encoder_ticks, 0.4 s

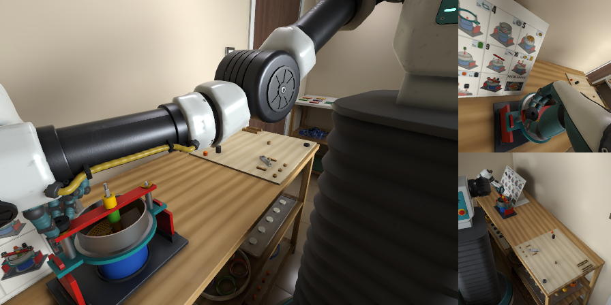R joints 51 0 36 -34 -102 110, 564 -338 178, -1 0 -100, -39 -92 0, 22, tips 16 27 125, 24 64 125, 6 64 126, -10 43 56, -22 42 51. Torso joints 455. Base. Camera 535 42 425, -59 -69 -41, -76 65 2
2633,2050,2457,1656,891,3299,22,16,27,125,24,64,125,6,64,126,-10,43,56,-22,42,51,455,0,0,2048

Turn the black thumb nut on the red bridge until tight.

2627,2050,2471,1658,890,3288,29,16,22,125,24,68,125,6,68,126,-11,44,55,-21,42,51,455,0,0,2048
